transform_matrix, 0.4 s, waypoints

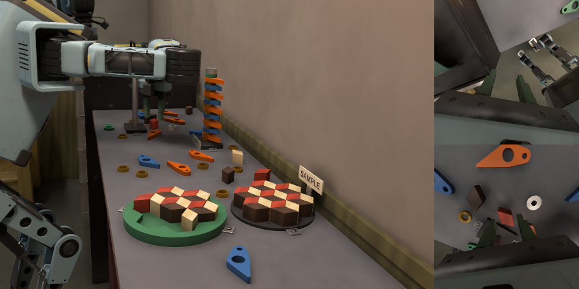R 412 -199 46, 0 1 -100, 39 -92 0, 43. L 326 140 200, 0 1 -100, -87 -49 -1, 43. Base. Camera -400 -1413 401, 65 70 -30, 75 -66 5
right matrix: 0.922 0.388 0.003 0.412 0.388 -0.922 0.006 -0.199 0.005 -0.004 -1.000 0.046; gripper: 0.043
left matrix: 0.494 -0.870 0.003 0.326 -0.870 -0.494 0.005 0.140 -0.003 -0.005 -1.000 0.200; gripper: 0.043
base: 0.000 0.000 0.000

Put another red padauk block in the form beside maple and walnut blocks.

right matrix: 0.922 0.388 0.004 0.412 0.388 -0.922 0.006 -0.199 0.006 -0.004 -1.000 0.038
